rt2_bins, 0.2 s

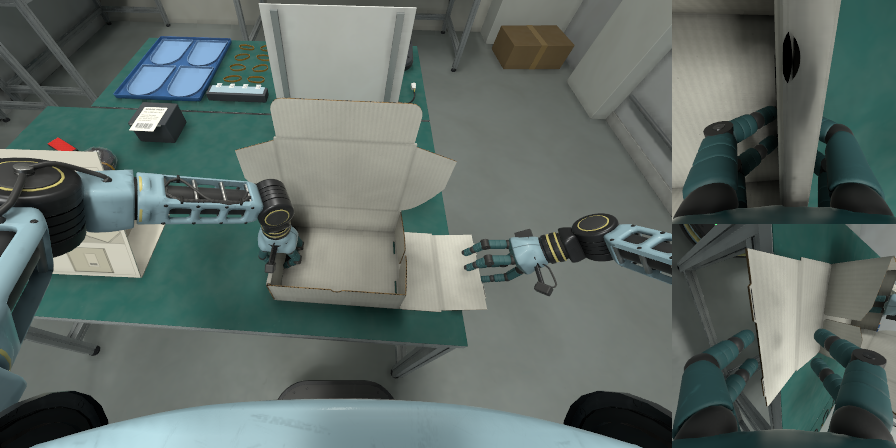R 406 -327 45, 6 72 -69, 6 69 72, 62, tips 18 -39 131, 19 39 131, -19 39 131, -19 -39 131. L 442 132 16, 0 8 -100, 8 99 8, 7, tips 19 9 130, 19 -14 129, -19 -14 128, -19 9 129. Base. Head 0 57. Camera 122 -2 659, 55 0 -84, 0 -100 0

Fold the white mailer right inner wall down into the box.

0 129 142 129 131 129 128 114 128 128 128 128 128 128 128 128 128 128 128 128 128 128 128 128 128 128 246 128 128 128 128 128 128 128 128 128 128 128 128 128 128 128 128 128
